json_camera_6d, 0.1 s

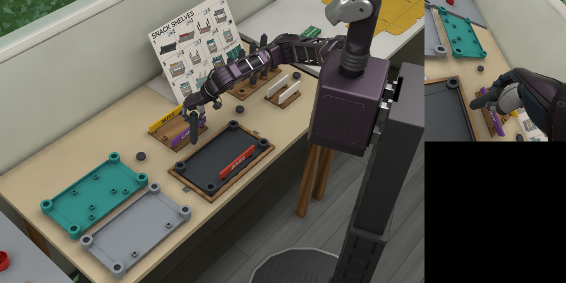R -62 -73 1808, 0 71 71, -99 -11 11, 21, tips 12 22 105, 20 56 105, 5 57 105, -9 35 47, -18 35 43. Base. Camera 1405, 1 -70 -71
{"arm": {"position": [-0.062, -0.073, 1.808], "rotation": [-0.154, 0.700, -0.698, -0.988, -0.107, 0.111], "gripper": 0.021, "thumb": [0.012, 0.022, 0.105], "index": [0.020, 0.056, 0.105], "middle": [0.005, 0.057, 0.105], "ring": [-0.009, 0.035, 0.047], "little": [-0.018, 0.035, 0.043]}, "base": [0.000, 0.000, 0.000]}

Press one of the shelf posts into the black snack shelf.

{"arm": {"position": [-0.091, -0.037, 1.770], "rotation": [-0.041, 0.707, -0.706, -0.999, -0.032, 0.026], "gripper": 0.006, "thumb": [0.013, 0.036, 0.101], "index": [0.019, 0.049, 0.103], "middle": [0.004, 0.049, 0.102], "ring": [-0.009, 0.035, 0.048], "little": [-0.018, 0.035, 0.042]}, "base": [0.000, 0.000, 0.000]}
